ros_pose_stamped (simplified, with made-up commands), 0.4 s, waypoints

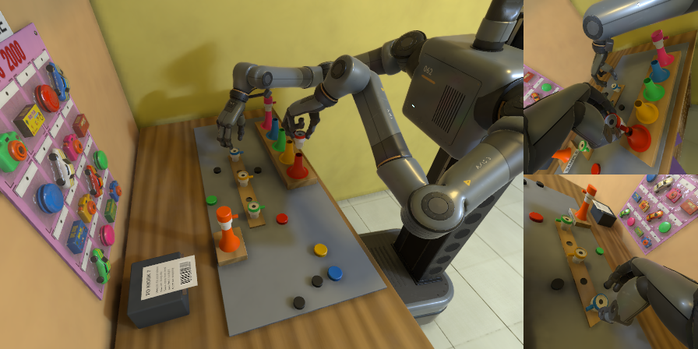R 683 -188 98, 0 0 -100, 73 68 1, 41, tips 16 18 124, 26 75 124, 6 75 125, -13 40 67. L 489 -56 184, 1 -1 -100, -87 50 -1, 25, tips 17 -27 123, 25 -68 125, 6 -68 124, -14 -43 57. Base. Camera 702 615 626, -10 -75 -65, -99 16 -3
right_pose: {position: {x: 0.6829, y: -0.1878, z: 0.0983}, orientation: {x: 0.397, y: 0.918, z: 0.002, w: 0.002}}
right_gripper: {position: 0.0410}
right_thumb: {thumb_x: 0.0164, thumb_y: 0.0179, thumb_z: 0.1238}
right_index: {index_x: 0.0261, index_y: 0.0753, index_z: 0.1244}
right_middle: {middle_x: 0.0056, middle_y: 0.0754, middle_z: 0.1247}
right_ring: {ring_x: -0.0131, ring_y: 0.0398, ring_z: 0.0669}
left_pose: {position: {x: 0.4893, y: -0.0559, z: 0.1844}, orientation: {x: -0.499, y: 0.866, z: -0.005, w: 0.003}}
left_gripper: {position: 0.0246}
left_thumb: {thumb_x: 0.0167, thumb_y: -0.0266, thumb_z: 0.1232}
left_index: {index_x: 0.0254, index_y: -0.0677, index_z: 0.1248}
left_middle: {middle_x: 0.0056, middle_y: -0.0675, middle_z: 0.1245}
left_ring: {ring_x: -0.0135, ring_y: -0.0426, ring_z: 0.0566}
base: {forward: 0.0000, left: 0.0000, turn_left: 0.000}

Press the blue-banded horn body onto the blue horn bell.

right_pose: {position: {x: 0.6837, y: -0.1892, z: 0.0644}, orientation: {x: 0.398, y: 0.918, z: 0.002, w: 0.002}}
right_gripper: {position: 0.0413}
right_thumb: {thumb_x: 0.0163, thumb_y: 0.0172, thumb_z: 0.1239}
right_index: {index_x: 0.0266, index_y: 0.0754, index_z: 0.1243}
right_ring: {ring_x: -0.0131, ring_y: 0.0398, ring_z: 0.0670}
left_pose: {position: {x: 0.4887, y: -0.0551, z: 0.1530}, orientation: {x: -0.496, y: 0.868, z: -0.009, w: 0.005}}
left_gripper: {position: 0.0096}
left_thumb: {thumb_x: 0.0219, thumb_y: -0.0649, thumb_z: 0.1059}
left_index: {index_x: 0.0234, index_y: -0.0454, index_z: 0.1172}
left_middle: {middle_x: 0.0056, middle_y: -0.0472, middle_z: 0.1154}
left_ring: {ring_x: -0.0134, ring_y: -0.0427, ring_z: 0.0565}
